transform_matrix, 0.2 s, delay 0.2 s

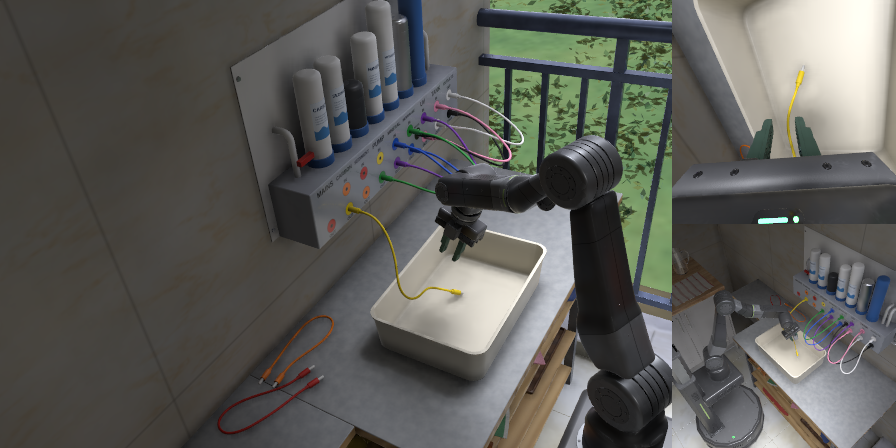R 540 -230 982, 30 3 -95, -94 17 -29, 28. Base. Camera -32 890 1992, 52 -63 -58, -82 -55 -13
matrix: -0.154 -0.941 0.301 0.540 -0.984 0.172 0.034 -0.230 -0.084 -0.291 -0.953 0.982; gripper: 0.028
base: 0.000 0.000 0.000

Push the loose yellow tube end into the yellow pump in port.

matrix: -0.456 -0.849 0.266 0.524 -0.875 0.483 0.042 -0.254 -0.164 -0.214 -0.963 0.924
